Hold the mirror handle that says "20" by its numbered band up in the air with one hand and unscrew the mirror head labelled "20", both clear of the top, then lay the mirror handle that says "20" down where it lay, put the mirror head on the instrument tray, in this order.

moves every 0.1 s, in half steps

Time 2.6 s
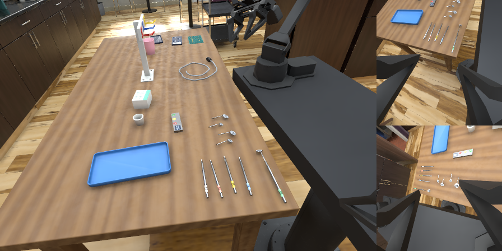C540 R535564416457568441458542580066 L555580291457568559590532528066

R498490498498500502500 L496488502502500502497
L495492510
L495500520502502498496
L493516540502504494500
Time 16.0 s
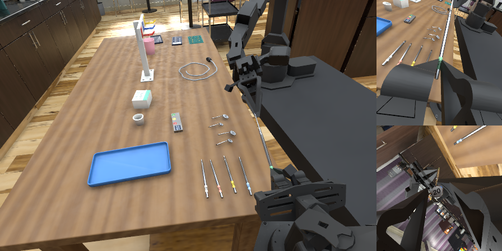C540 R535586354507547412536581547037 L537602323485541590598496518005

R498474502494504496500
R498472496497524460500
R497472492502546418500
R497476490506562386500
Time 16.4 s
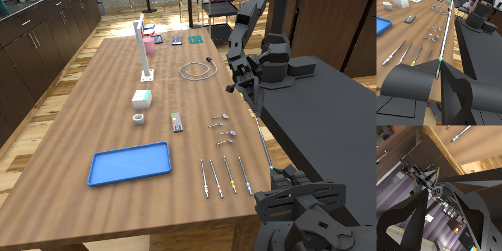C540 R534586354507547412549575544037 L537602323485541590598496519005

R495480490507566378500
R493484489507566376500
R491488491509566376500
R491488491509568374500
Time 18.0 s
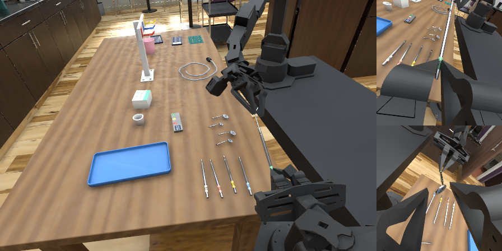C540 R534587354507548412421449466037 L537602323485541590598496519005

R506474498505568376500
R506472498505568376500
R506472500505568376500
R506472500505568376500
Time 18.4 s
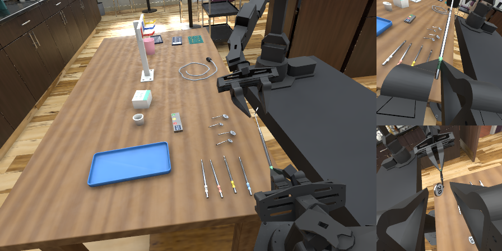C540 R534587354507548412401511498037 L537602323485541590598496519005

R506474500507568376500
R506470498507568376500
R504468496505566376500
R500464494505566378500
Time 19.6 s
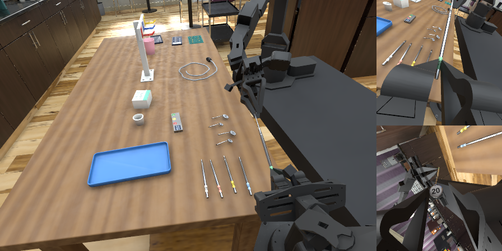C540 R535587354507548413518586548033 L537602323485541590598496519005

R501458490492498505467
hold
hold
hold
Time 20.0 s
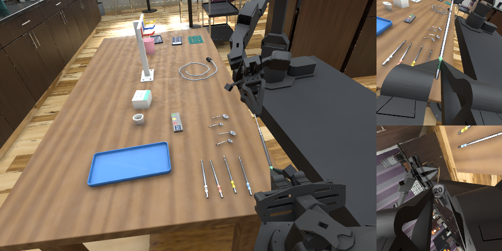C540 R535586353508548413517586548017 L536602323485541590598496519005

R501464492491494511500
R500478498491478543500
R498494502490456584500
R496502506488440613500
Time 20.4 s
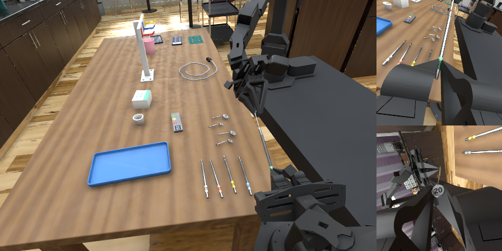C540 R535586353508548412494588547017 L537602323485541590598496519005

R491506507487434623500
R486506505487434625500
R482502503487434627500
R478496500487432629500
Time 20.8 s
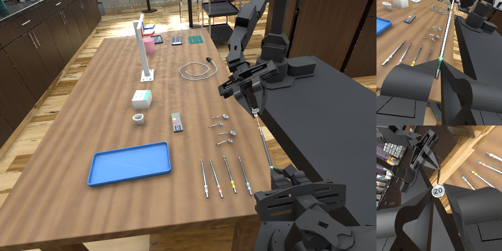C540 R534588354508548412415549520017 L537602323485541590598496518005

R478490500487430631500
R476486496485430631500
R476484496485430633500
R476480494485432633500
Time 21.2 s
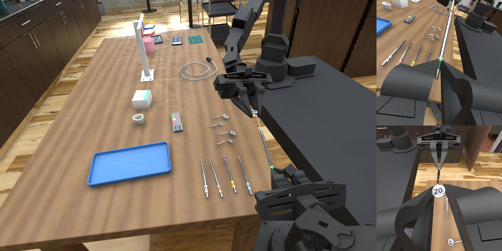C540 R532589354508548413405476478017 L537602323485541590598496518005

R476478494485432631500
R478476492485432631500
R478472492485432631500
R483466491485432633500
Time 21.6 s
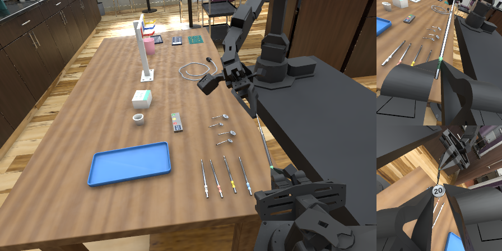C540 R531588354508548413463420452017 L537602323485541590598496518005

R487460489482432635500
R491454489482432637500
R495450490480432637500
R499448490482432637500
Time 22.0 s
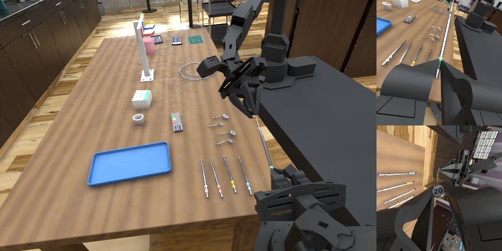C540 R531586353508548413547421461017 L537602323485541590598496518005

R505450492482432637500
R508456499482432635500
R510462503483430633500
R512464505483432633500
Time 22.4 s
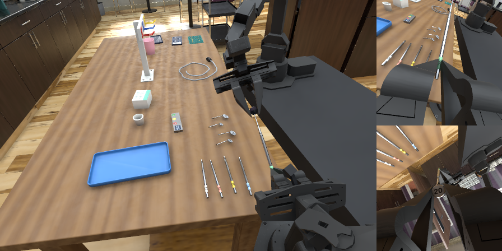C540 R532585352508548413598478497016 L537602323485541590598496518005

R514466505483434631500
R514468507483434631500
R511470509483434631500
R509472511483432631500
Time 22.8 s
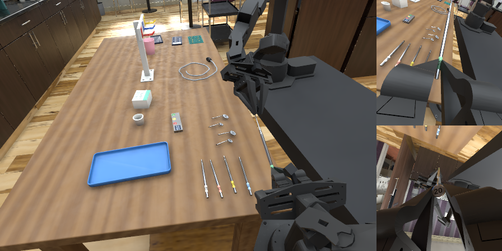C540 R534585353508548413585542531016 L537602323485541590598496518005

R505474512483436625500
R501472510486456589500
R499470508489478549500
hold
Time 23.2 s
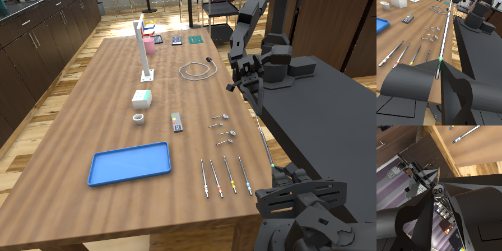C540 R536586354508548413536580548016 L538602324486540590598495518005

hold
R496468504494502504520
hold
hold
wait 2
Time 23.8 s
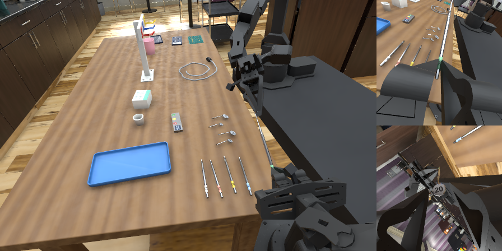C540 R536585354508548413536580547036 L537602324485541590598496518005

hold
R498474500494504496500
R494476496497524460500
R491478491502546418500
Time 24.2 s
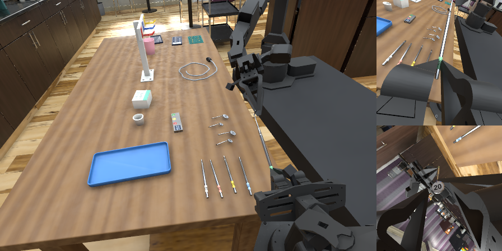C540 R535585354507548412542578546036 L537602323485541590598496518005

R489484489506562386500
R489488489509566376500
R489490491509566376500
R488486493509568374500
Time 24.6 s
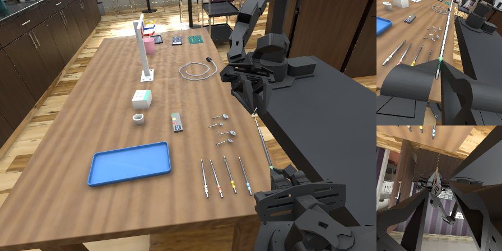C540 R535585354508548413594526522036 L537602323485541590598496518005

R488484493507568374500
R486484493507570374500
R486484493507570374500
R488484493505570372500
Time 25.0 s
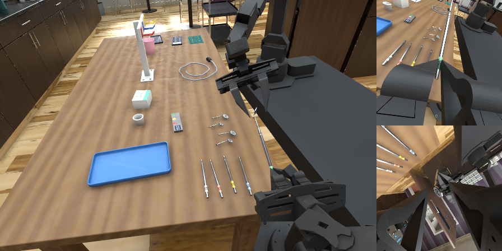C540 R534585353508548413587453482036 L537602323485541590598496518005

R490488495507570372500
R494494498507570370500
R496496500509570370500
R498498502509570370500
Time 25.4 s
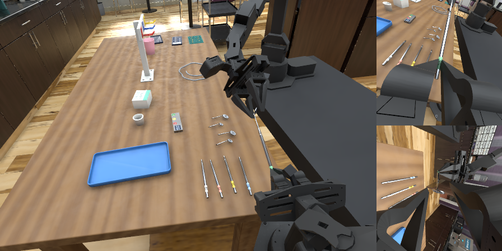C540 R533586353508548412529415456036 L537602323485541590598496518005

R498496502509570370500
R500496502509570372500
R502492502509570372500
R506488502509568374500
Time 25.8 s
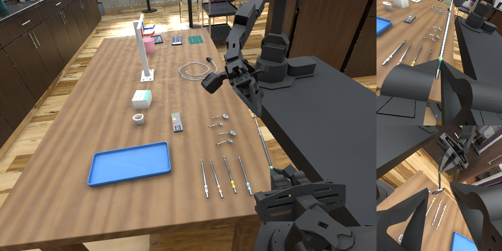C540 R533586354508548412437434459036 L537602323485541590598496518005

R508480501507568374500
R508474501505568376500
R508470499505570376500
R508470499505570376500
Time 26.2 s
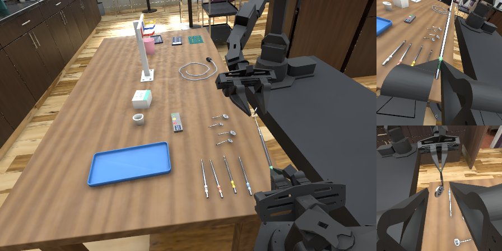C540 R534587354508548413401492487036 L537602323485541590598496518005

R506472498505568376500
R506474500505568376500
R504470498505568376500
R502466496505568376500
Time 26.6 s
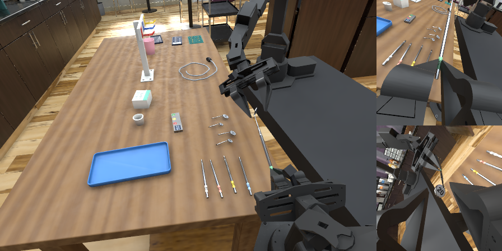C540 R534586354507548412425561527036 L537602323485541590598496518005

R502464494505566376500
R499462492502564384496
R497460492500548414500
R497460492496530450500
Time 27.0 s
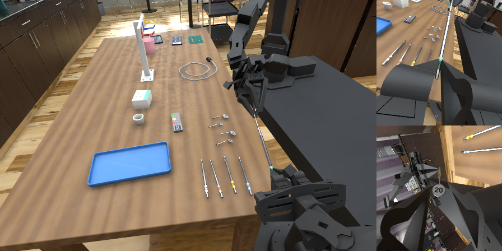C540 R535586354507548413506587548032 L537602323485541590598496518005

hold
hold
R500474498494502498500
R500482502496502496467
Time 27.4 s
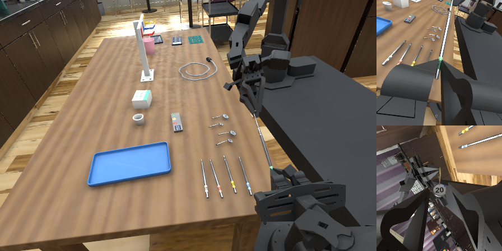C540 R535586354507548412517586548032 L537602323485541590598496518005

R500484502
hold
R500486502496502500500
R500486502495498508500
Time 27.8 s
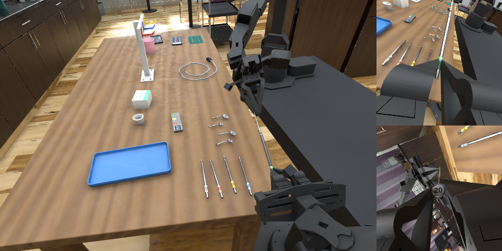C540 R535586354508548412519586548018 L537602323485541590598496518005

R500494504493478542500
R498500504490456584500
R496504506488440615500
R494504506487434625500
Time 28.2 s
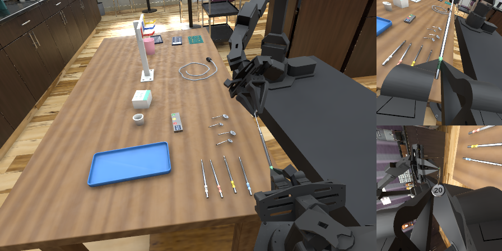C540 R535587354508548412465583542018 L537602323485541590598496518005

R492504505487432627500
R490502503487432627500
R486496501487430629500
R482490497487430629500
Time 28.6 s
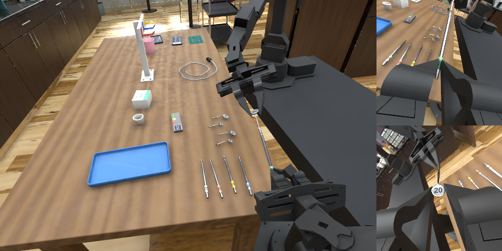C540 R534589355508548413406533510018 L537602323485541590598496518005

R480488495485430631500
R478484492485430633500
R480482493485430633500
R481478491485430631500
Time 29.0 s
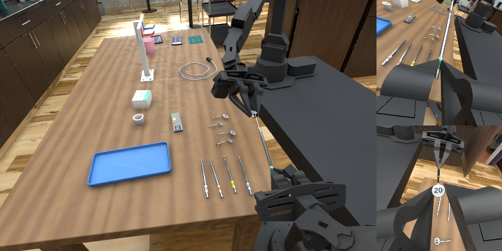C540 R532589355507548413409467474018 L537602323485541590598496518005

R483476491485430631500
R485474489485430633500
R489470489485430633500
R493466487484430635500
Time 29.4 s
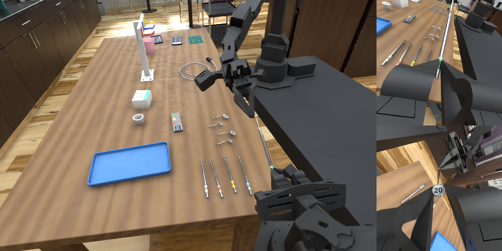C540 R530587354508548412483414452018 L537602323485541590598496518005

R495460488484430635500
R497454488484430637500
R501452490482430637500
R505454492482430637500
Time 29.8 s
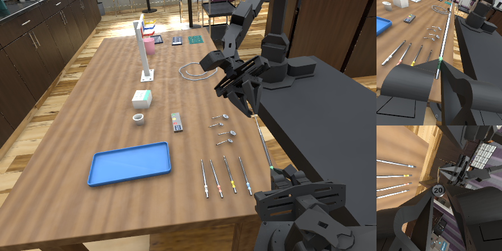C540 R531586353508548413565431468018 L537602323485541590598496518005

R510460497482430637500
R512466501484432635500
R514468503485434633500
R514470507483434631500
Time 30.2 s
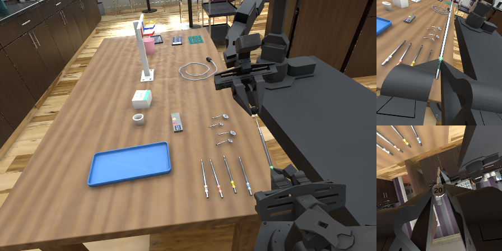C540 R532584352508548413599488502017 L537602323485541590598496518005

R511472509483434631500
R509474509483434631500
R505474510483434633500
R503476510483438625500
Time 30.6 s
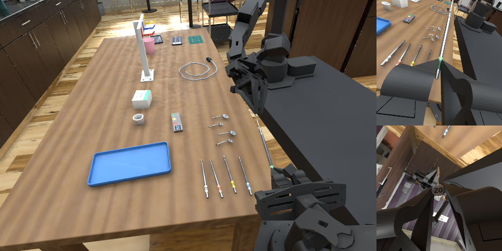C540 R535585354508548413563565542017 L537602323485541590598496518005

R499474508486456591500
hold
hold
hold
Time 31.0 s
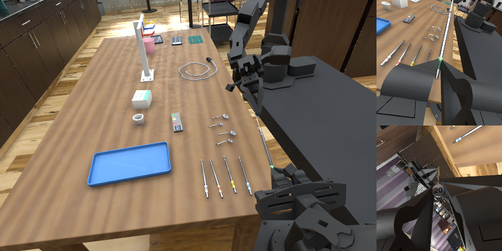C540 R536586354508548413535581548017 L537602323485541590598496518005

R494468504494502504520
hold
hold
hold
